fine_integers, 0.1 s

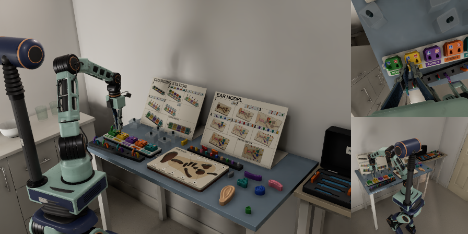R 497 95 92, 0 0 -100, -26 -96 0, 8. Base. Camera -1003 -1048 935, 81 42 -40, 44 -90 -5
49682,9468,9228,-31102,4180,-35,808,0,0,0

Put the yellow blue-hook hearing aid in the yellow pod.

49583,9449,8728,-31105,4162,-36,25,2,1,0
